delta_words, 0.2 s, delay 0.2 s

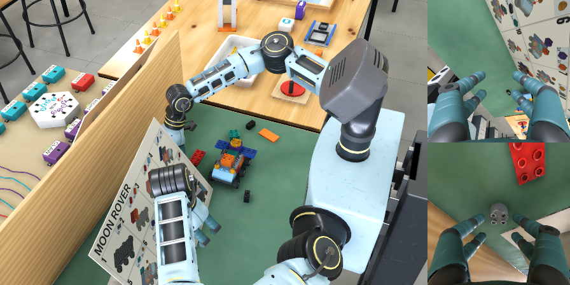R -176 1039 960, -25 94 -23, 68 0 -74, 44, tips 19 -30 131, 19 30 131, -19 30 131, -19 -31 131. L -61 879 606, 17 97 20, -75 -1 67, 43, tips 19 30 131, 19 -29 131, -19 -30 131, -19 30 131. Base. Camera 1973, -2 71 71, 100 3 0

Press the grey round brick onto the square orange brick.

R down 4 tipaway 0 close 2t500501500i500499501m500499501r500501501 L right 0 open 1t500500500i500500500m500501500r500500500 B500500500
